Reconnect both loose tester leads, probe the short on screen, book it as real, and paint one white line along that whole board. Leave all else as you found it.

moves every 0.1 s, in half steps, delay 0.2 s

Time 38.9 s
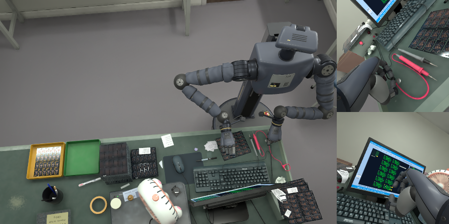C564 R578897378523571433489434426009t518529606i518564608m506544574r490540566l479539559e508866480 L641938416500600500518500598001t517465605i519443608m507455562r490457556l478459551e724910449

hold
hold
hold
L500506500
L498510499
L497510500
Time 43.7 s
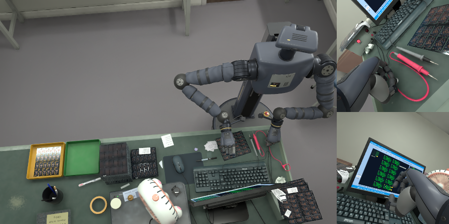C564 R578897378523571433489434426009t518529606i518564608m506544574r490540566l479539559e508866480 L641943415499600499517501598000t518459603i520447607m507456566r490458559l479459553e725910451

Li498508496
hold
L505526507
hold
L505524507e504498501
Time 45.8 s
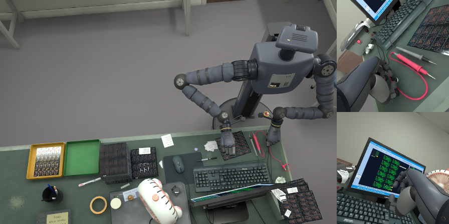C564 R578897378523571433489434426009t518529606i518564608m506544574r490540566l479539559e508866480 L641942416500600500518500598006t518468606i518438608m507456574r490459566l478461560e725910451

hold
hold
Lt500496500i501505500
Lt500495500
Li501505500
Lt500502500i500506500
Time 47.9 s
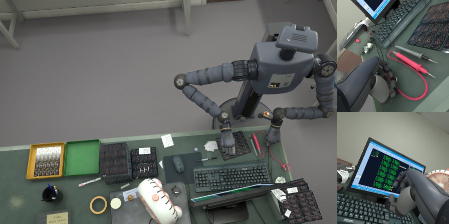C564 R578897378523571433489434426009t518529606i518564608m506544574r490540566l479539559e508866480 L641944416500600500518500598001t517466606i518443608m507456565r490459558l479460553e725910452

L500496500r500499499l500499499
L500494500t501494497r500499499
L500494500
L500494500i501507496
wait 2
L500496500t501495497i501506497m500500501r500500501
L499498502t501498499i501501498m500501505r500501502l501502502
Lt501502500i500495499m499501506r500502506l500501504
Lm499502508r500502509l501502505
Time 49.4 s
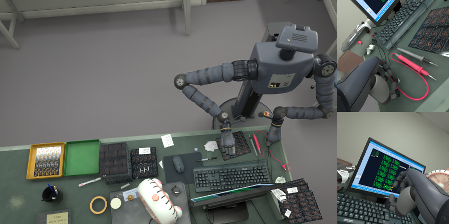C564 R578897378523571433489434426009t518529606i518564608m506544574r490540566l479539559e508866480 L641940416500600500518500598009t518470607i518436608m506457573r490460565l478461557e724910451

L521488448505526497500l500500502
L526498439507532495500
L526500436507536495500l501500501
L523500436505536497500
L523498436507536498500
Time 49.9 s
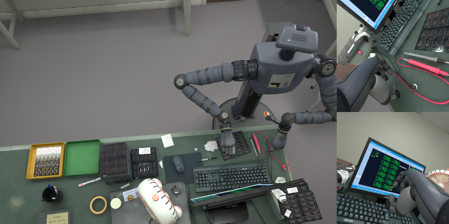C564 R578897378523571433489434426009t518529606i518564608m506544574r490540566l479539559e508866480 L646934404504600504539495592011t518472606i517434608m506456574r490460566l478461559e730903442

L526498436507534498500e528452466
L526498436505534497500
L525500438505536497500
L523500439505536497500
L523498439505532497500
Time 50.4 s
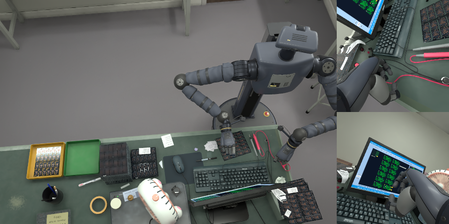C564 R578897378523571433489434426009t518529606i518564608m506544574r490540566l479539559e508866480 L652934387509599507567488573011t518472606i517434608m506456574r490460566l479461559e738891433

L522498444505530497500
L517498457504524498500
L510500472503516497500
L506500487501508498500
hold
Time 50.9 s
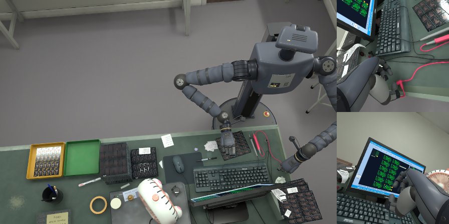C564 R578897378523571433489434426009t518529606i518564608m506544574r490540566l479539559e508866480 L658934372514599509583483553011t518472606i517434608m506456574r490460566l479461559e737883426

hold
hold
L507514501500502500500
L514530501500506500500
L514536501
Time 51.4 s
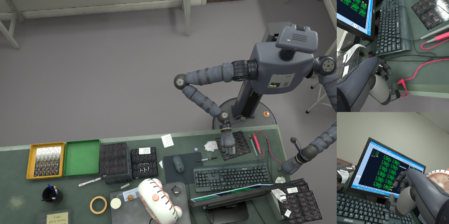C564 R578897378523571433489434426009t518529606i518564608m506544574r490540566l479539559e508866480 L658934371515598509585483550011t518472606i517434608m506456574r490460566l479461559e736882425

L510532500500504500500
L504528501
L502524501
hold
L500504500
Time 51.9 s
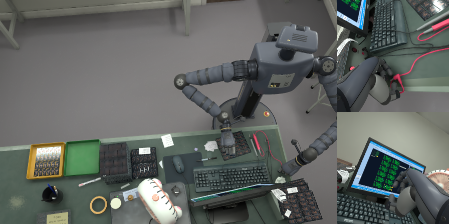C564 R578897378523571433489434426009t518529606i518564608m506544574r490540566l479539559e508866480 L661942371515598509586482547011t518472606i517434608m506456574r490460566l479461559e737884427

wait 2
Lt500496500i501504500
Lt500495500i501505500
hold
Li500505500
Li500505500
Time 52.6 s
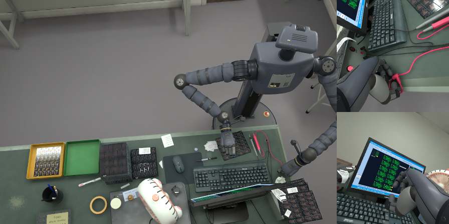C564 R578897378523571433489434426009t518529606i518564608m506544574r490540566l479539559e508866480 L661944371515598509586482547007t518469606i518437608m506456574r490460566l479461559e737885427

Lt500499500i500505500
Lt500498500i501505500
Lt500497500i501505500
Lt500500499i500501499
Lt500498498i500502498m500500499r500500499l500500499
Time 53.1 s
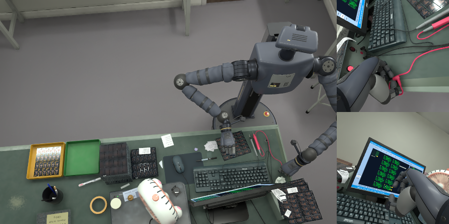C564 R578897378523571433489434426009t518529606i518564608m506544574r490540566l479539559e508866480 L661944371515598509586482547002t518466607i518443608m506456574r490460566l479461559e737885427

Lt500497497i500502497m500500497r500500497l500500497
Lt501495498i501504498
Li501505498m500500497r500500497
Lt501495498i501506498m500500497r500500497l501499498
Lt500494497i501506497m500500497l501499498
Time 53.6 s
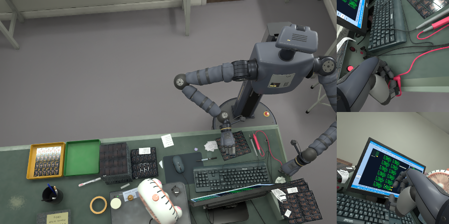C564 R578897378523571433489434426009t518529606i518564608m506544574r490540566l479539559e508866480 L661944371515598509586482547000t517465606i519445607m507456572r490460564l479461557e737885427

Li501507496m500500497r500500497l500499498
Lt500493497m500500497r500500497l500500498
Lm500500497l500500498
Lm500500497r500499497l500499498
L499492502
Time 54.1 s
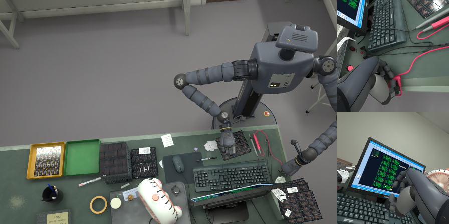C564 R578897378523571433489434426009t518529606i518564608m506544574r490540566l479539559e508866480 L661944371515598509586482547000t518465606i519445608m507456567r490460560l479459554e737885427

L499486502m500499498l500499498
L500484500
L500484500m500499498r499499499
hold
hold
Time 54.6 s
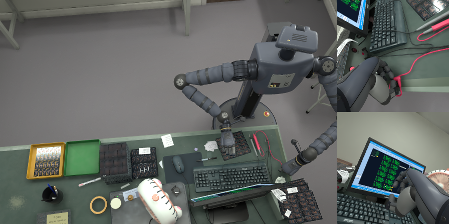C564 R578897378523571433489434426009t518529606i518564608m506544574r490540566l479539559e508866480 L661941372515598508586483547000t517465606i519445608m507455564r490459557l478458551e737884427

Lr500498499
hold
R502500501 L500496500
R513502503497498503500 L497482503502496501500
R526506503493496505500 L493464505505490504500
R539510506490494510500 L485446506511482506500
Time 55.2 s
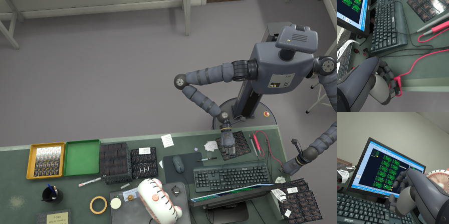C564 R578897378523571433489434426009t518529606i518564608m506544574r490540566l479539559e508866480 L661939372515598509586482548000t517465606i519445608m507455562r490457556l478458551e737884427

R549512506487492513500 L477436507515476507500
R562514506484490513500 L466448504518472509500e484486482
R569516507483488515500 L462468500520470511500
R573516508483488515500 L460480499520470511500
R573516508483486517500 L458482497518468509500
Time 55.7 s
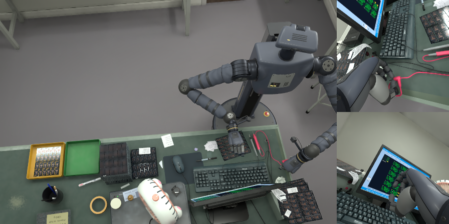C564 R591900379521565427501425434009t518529606i518564608m506544574r490540566l479539559e515881480 L654926373505597523576481562000t517465606i519445608m507455562r490457556l478458551e736881424

R575516509482486516500e548560498 L460480499518468509500
R573518508482488516500e551558500 L460480499520468511500
R572518509482488516500e549550496 L459480500518470512500
R571516508485488516500e545540492 L460480501517470511500
R563514507486488514500 L462482500518470509500
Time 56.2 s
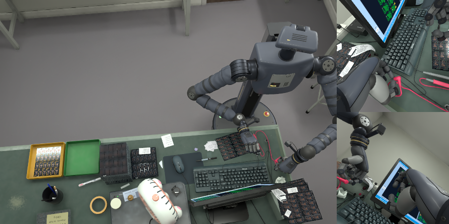C564 R611904381520556419521417448009t518529606i518564608m506544574r490540566l479539559e528898479 L643921374487591539557475578000t517465606i519445608m507455562r490457556l478458551e729882421

R555512505486490512500 L464482500518472509500
R543512504490492510500 L472488500512478507500
R532508502492494507500 L482492501508486506500
R516504503 L492494501505492504500
R506502502 L497498500
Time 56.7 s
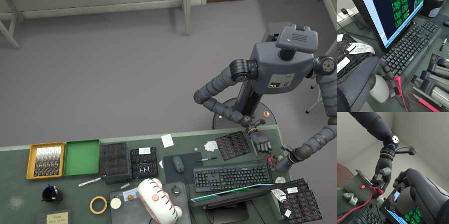C564 R626907382521548415535415461009t518529606i518564608m506544574r490540566l479539559e539906477 L633916374469583546540467586000t517465606i519445608m507455562r490457556l478458551e722884419

hold
hold
R501500498500504503500
R504502495499510504500
R505504494499514507500
R506506492499518507500
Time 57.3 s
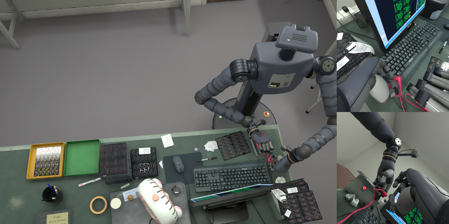C564 R627908382520547414536415462009t518529606i518564608m506544574r490540566l479539559e540908477 L632916374467582547538466586000t517465606i519445608m507455562r490457556l478458551e722884419

R508506491498520509500
R508508491498520509500
R508508491498518509500
R508506491499516507500
R503508487499512504500
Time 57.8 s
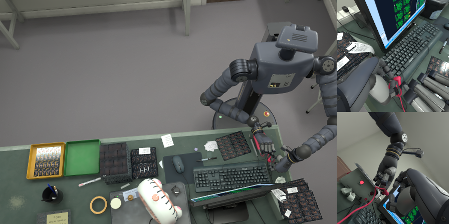C564 R628909380503547412535417457009t518529606i518564608m506544574r490540566l479539559e550913477 L632916374467582547538466586000t517465606i519445608m507455562r490457556l478458551e722884419

R499510482
R499510479499502502500
R498510480
R499506489
hold
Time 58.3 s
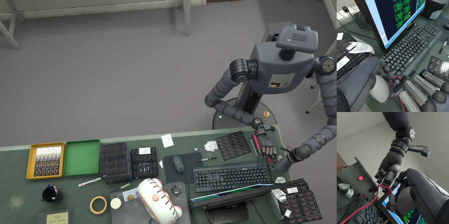C564 R629912376493546411535418455009t518529606i518564608m506544574r490540566l479539559e556916475 L632916374467582547538466586000t517465606i519445608m507455562r490457556l478458551e722884419

hold
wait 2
Rt500505500i500495500
hold
Ri501495500
Rt500502500i501495500
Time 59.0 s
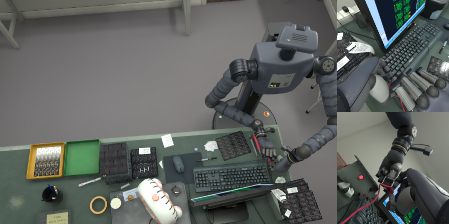C564 R629912374493546411535418455006t518531607i518563608m506544574r490540566l479539559e557916474 L632916374467582547538466586000t517465606i519445608m507455562r490457556l478458551e722884419

Rt500501500i501495500
Rt500501500i500495500
Rt500502500i500495500
Rt500500499i500498499
Rt501504497i501496497m500500498r500500498l500500499
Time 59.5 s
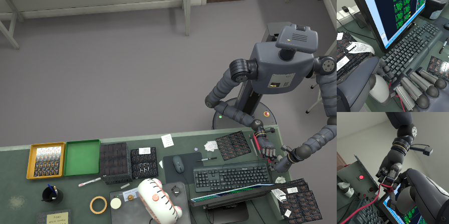C564 R629912375493546411535418455001t517534607i519556609m506543574r490540566l479539559e557916474 L632916374467582547538466586000t517465606i519445608m507455562r490457556l478458551e722884419

Rt501508495i502493495m500500497r500500497l501500497
Rm500500497
Rt501510495i502491495m500500497r500500497
Ri501491495m500500497r500500497l501500498
Rm500500497l500500498
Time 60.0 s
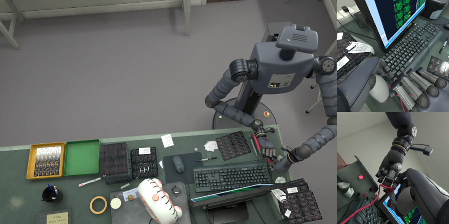C564 R629912374493546411535418455000t518534606i520556608m506544571r490540563l479539557e557916474 L632916374467582547538466586000t517465606i519445608m507455562r490457556l478458551e722884419

Rm500500497r500500497l500500498
Rm500500497l500500498
Lt500499500i500502500m500500501r500500501l500500501
Rm500500497r500501497l500501498 Lm500501503r500501502l500501502
Lt501499500r500501503
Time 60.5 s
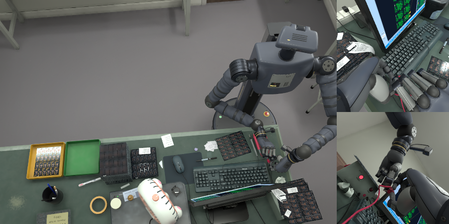C564 R629912375493546411535418455000t517534607i519555608m506544567r490540560l479539554e557916474 L632916374467582547538466586000t517461604i519449606m507455562r490457556l478458551e722884419

Lt501497499i501504498m500501503
Rm500501498r500501499l500501499 Lm500500501r500500501
Li501503498m500500501l501500501
Lt500503501i499497500m500500504r500501503l501501502
Rr499501499l500501499 Lt500508502i499490501m500501507r500501505l501501506
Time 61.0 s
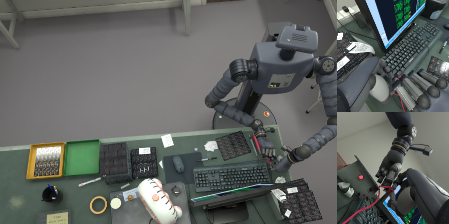C564 R629912375493546411535418455000t517534607i519555608m506544563r490541557l478541552e557916475 L632916374467582547538466586000t518460605i520449607m507456566r490458559l478459553e722884419

Lt500510503i498488501m500501507r500500504l500501505
Li499490501r500499503
Lt500503500m499499503r500500502l500500502
Li500499500
hold
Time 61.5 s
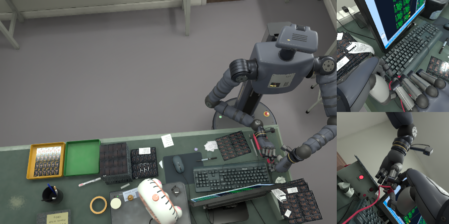C564 R629913375493546411535418455001t517535607i519556608m506545563r490542556l478542551e557916474 L632916374467582547538466586008t518470608i518437608m507457573r490458564l478461558e722884419

Lr500501501
hold
Lr500501501
hold
L505498497
L518494491
L528488484
L536482478
L544474468498500499500
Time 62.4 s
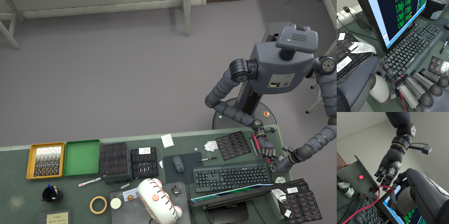C564 R629912375493546411535418455001t517535607i519556608m506545563r490542556l478542551e557916474 L634915373467582546538467586008t518470607i518436608m506456574r490460566l479461559e723884419

L550464453493500497500
L544462445484502497500
L525474446474502497500
R500502497500502497500 L509484448468502495500
R499502494501506493500 L502486450465502492500
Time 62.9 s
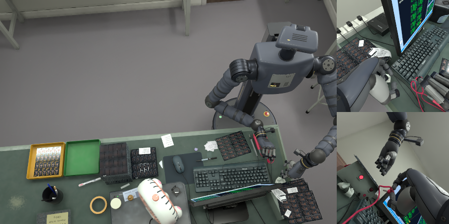C564 R629913374493546411535418455001t517535607i519556608m506545563r490542556l478542551e557916474 L646907361469586540538473588008t518470607i518436608m506456574r490460566l479461559e727878418

R499504492503512487500 L502486450465502492500
R502508488503518480500 L503488451465502495500
R503510484502522476500 L506496448465502495500t500498499i500502499m500500499e503494497
R501510480501524473500 L508506442465502495500t500496498i500504498m500500497r500500498l500500498
R499510479501526473500t503510495r500501500 L512522438468502495500t500499499i500502499m501500500r499500500l501500500
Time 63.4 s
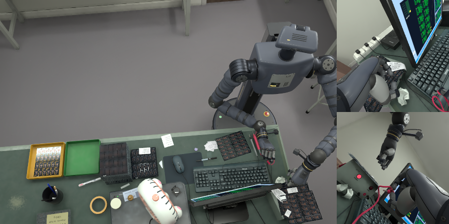C564 R629914372490548413520415451001t517535607i519555608m506545563r490542556l478542551e562918475 L647904346474596511540500592008t518470607i518436608m506456574r490460566l479461559e727876416

R501510480501526473500 L513542439473502496500t500497499i500503499m500500499r500500499l500500499
R502510481504524473500 L514546447480500497500t501496499i501504499m500500497r500500497l500500497
R501510483504524473500e554504487 L510536462487500497500t500502501i500499501m500500501r500500501l500500501
R499510482503524471500e539500470 L505520478493500499500t500502501
R499508482501526473500e541498469 L502508491m500500502r500500502l500500502
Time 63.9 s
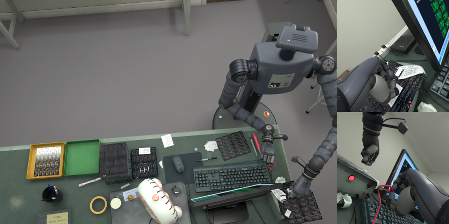C564 R628917367483554417486416448001t518534607i519555608m506545563r490543556l478542551e579921474 L650912330479597488541520589001t518465605i519441606m506456571r490460563l478461557e725878417

R499508482503526474500e550498479 Lm500500501r500500501l500500501
R501510480504524473500e552496480
R502510481503524471500e538492466 Lm500500501
R499510482503526471500e523490452 L499500502
R498510480504524473500e518488445
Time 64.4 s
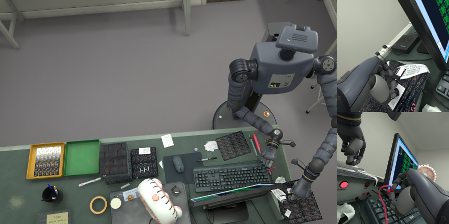C564 R628920362479560423453425454001t518534607i519555608m506545563r490543556l478542551e591921468 L651914328479597486541522588005t518468606i518438608m506457574r490460566l478461560e724879416

R499510479504524473500e517486447
R499510479503524474500e519482448
R501510480503524474500e520482452
R503514477503520477500e521482455
R508524468503514484500e518480455
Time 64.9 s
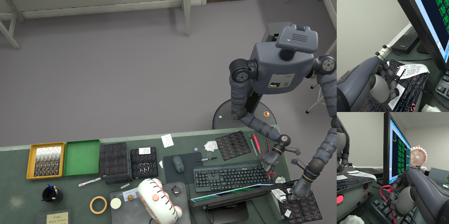C564 R628923357479567429426441467001t518534607i519555608m506545563r490543556l478542551e596917454 L651914328479597486541522588005t518468606i518438608m506457574r490460566l478461560e724879417

R510530462502508491500e512476453
R511532460e509476453
R512530463e507476457
R511528468e506478461
R506518477e504482473
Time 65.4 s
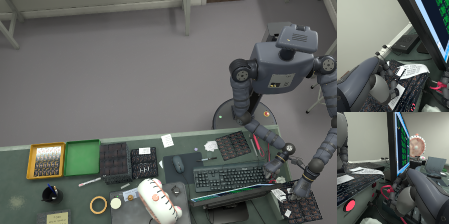C564 R630931348479570432418450473001t518534607i519555608m506545563r490543556l478542551e601912442 L651914328479597486541522588005t518468606i518438608m506457574r490460566l478461560e724879417

Re500492487
hold
R499500502
hold
hold
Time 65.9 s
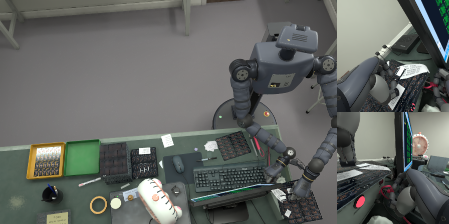C564 R631934344479570432418450473001t518534607i519555608m506545563r490543556l478542551e601908436 L651914328479597486541522588005t518468606i518438608m506457574r490460566l478461560e724879417

R501500498503498500500 L498498506
R501502498506494502500e486498492 L497498510
R500502497507492503500 L497498513498500499500
R500504497509492502500e480496489 L497498513
R500504497509490502500 L496498515
R500504497509490502500e479496488 L496498515
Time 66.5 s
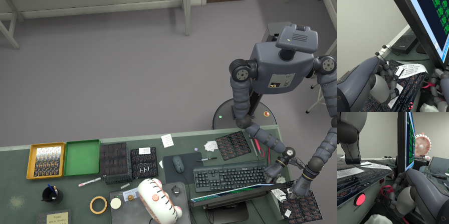C564 R632934343481573434419450468001t518534607i519555608m506545563r490543556l478542551e599908435 L650914330479597486541522588005t518468606i518438608m506457574r490460566l478461560e725879417

R501504498509492502500 L494498513
R500502497509494502500 L496498512
R501502498504496501500
L500498503
hold
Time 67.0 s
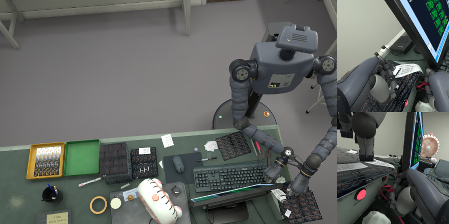C564 R632936343484577439423452458001t518534607i519555608m506545563r490543556l478542551e595907433 L649913333479597485542522588005t518468606i518438608m506457574r490460566l478461560e726881418

hold
R500502497498500499500
R502502494494500498500
R503504493493500497500
R502504494493500497500
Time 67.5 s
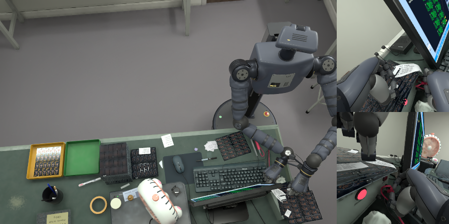C564 R632936342485577438423452458001t518534607i519555608m506545563r490543556l478542551e595907433 L649913334479597485541522588005t518468606i518438608m506457574r490460566l478461560e726881419

R501502496493500499500
R501504496491500498500
R501502496493500497500
R500502497494500498500
R501502496494500498500e497496495
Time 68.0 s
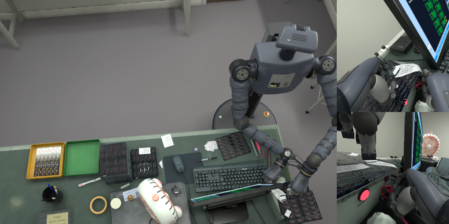C564 R633937340487573432422450462001t518534607i519555608m506545563r490543556l478542551e596907433 L649913334479597485541522588005t518468606i518438608m506457574r490460566l478461560e726881419

R502502494494500498500e496494489
R502500494494500498500e497492487
R502500494496500499500e499492489
R501500496t500510495i501490495
hold
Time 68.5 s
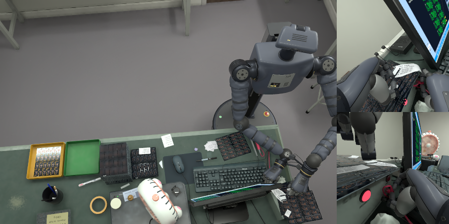C564 R633937339488569429421450464001t518534607i519555608m506545563r490543556l478542551e595906431 L649913334479597485542522588005t518468606i518438608m506457574r490460566l478461560e726881418

hold
hold
Rt501515492i503486491m500500501l501500501
Rt502520488i504481487
Rt503521487i505481486
